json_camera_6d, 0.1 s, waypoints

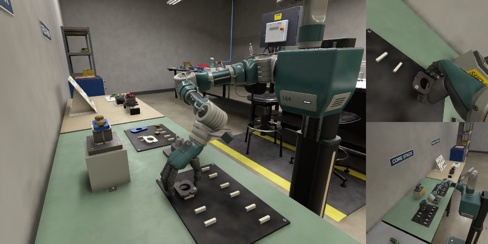R 4 191 611, 3 95 31, -89 17 -43, 67, tips 15 7 125, 21 89 125, 4 88 126, -13 89 122, -27 91 109. Base. Camera 390, -3 -95 -31
{"arm": {"position": [0.004, 0.191, 0.611], "rotation": [0.457, 0.267, -0.848, -0.889, 0.166, -0.427], "gripper": 0.067, "thumb": [0.015, 0.007, 0.125], "index": [0.021, 0.089, 0.125], "middle": [0.004, 0.088, 0.126], "ring": [-0.013, 0.089, 0.122], "little": [-0.027, 0.091, 0.109]}, "base": [0.000, 0.000, 0.000]}

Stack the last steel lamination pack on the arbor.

{"arm": {"position": [0.004, 0.193, 0.612], "rotation": [0.457, 0.266, -0.848, -0.889, 0.163, -0.428], "gripper": 0.067, "thumb": [0.015, 0.005, 0.125], "index": [0.021, 0.090, 0.126], "middle": [0.004, 0.088, 0.126], "ring": [-0.013, 0.090, 0.122], "little": [-0.027, 0.091, 0.109]}, "base": [0.000, 0.000, 0.000]}
